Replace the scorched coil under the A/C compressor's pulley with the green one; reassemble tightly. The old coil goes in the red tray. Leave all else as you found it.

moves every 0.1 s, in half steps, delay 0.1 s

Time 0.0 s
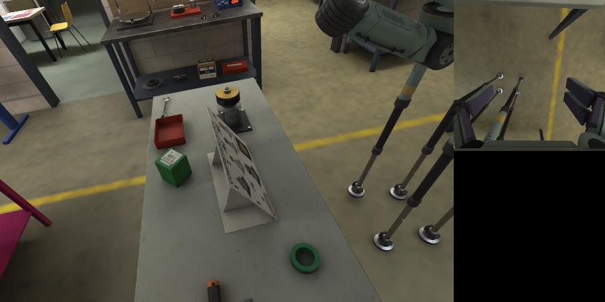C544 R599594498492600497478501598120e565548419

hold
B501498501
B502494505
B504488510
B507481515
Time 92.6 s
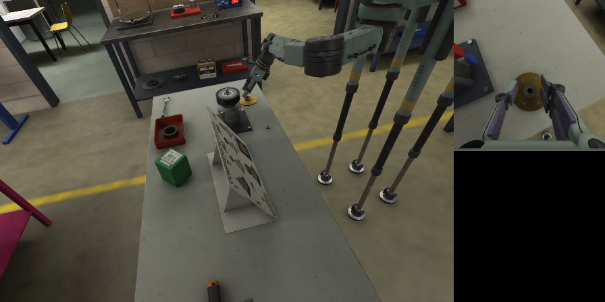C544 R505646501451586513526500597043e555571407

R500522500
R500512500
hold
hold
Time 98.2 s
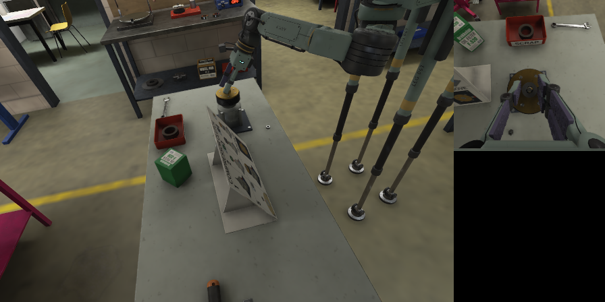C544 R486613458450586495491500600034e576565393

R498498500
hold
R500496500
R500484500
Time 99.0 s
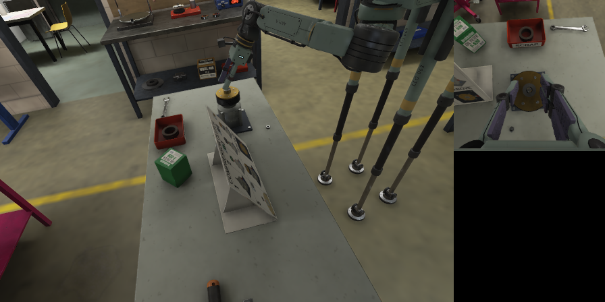C544 R486608458451587495489499599038e576562394

R537482488508472489500
R550494482510468490500
R556506479510468488500
R556514479508472489500
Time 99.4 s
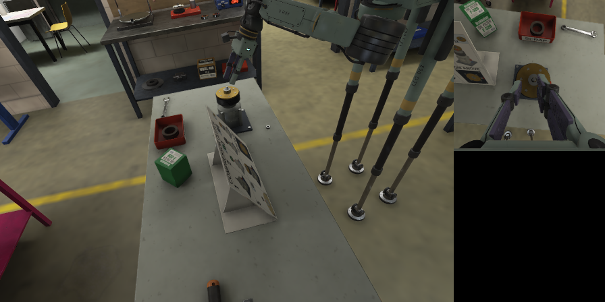C544 R493604456458590492469494595029e578558394

R552518482506476491500
R543518487506480491500
R535516488505484493500
R537522486505482493500
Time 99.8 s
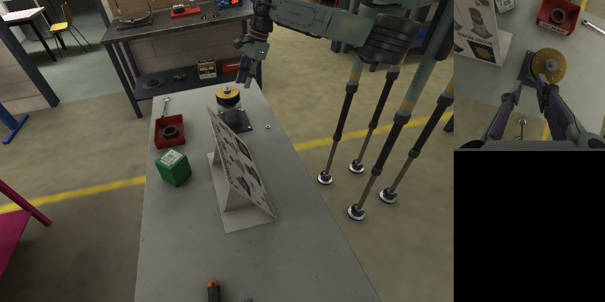C544 R504607452466593490452492587029e584558391

R545530485508476491500
R547540484510470488500
R545550485510468488500
R539558486510468488500
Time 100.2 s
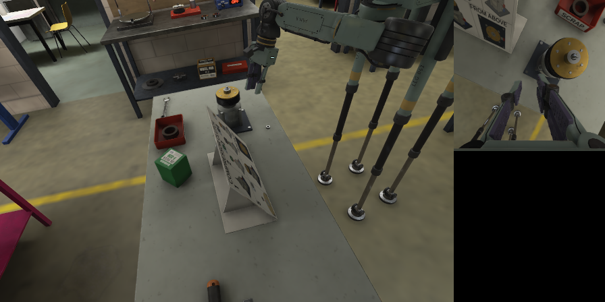C544 R514614449475596490435491575029e591561388

R534564490510468488500
R528566493510466488500e501532492
R523570494510466488500e497538493
R517572495510468488500
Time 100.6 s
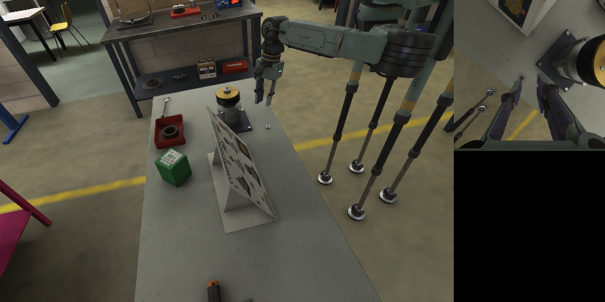C544 R521628447486599493417493556029e592568386

R513576496510468488500
R509574497508470487500
R504564499508474489500
R502550500505478493500
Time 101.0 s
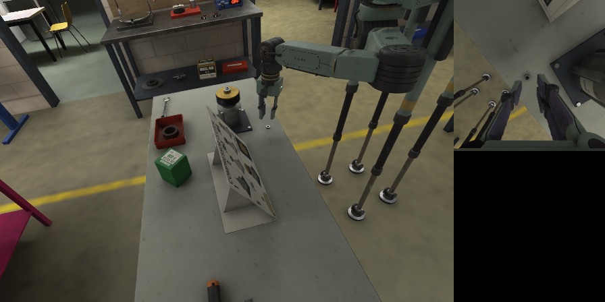C544 R523642446495600497407497538029e591574385

R500532500505486497500
R500516500502494498500
R500506500
R500500502500500500500
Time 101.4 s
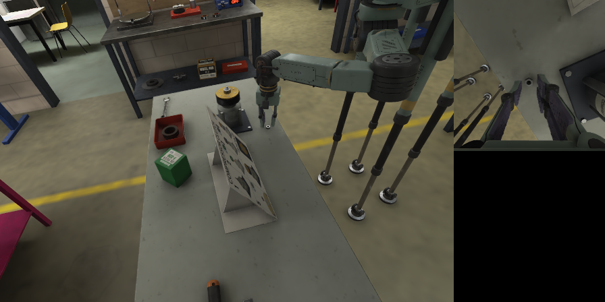C544 R524650446500600500404500527029e590578385

R500500500
R500500500
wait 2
R500514500
R502526498500502500481
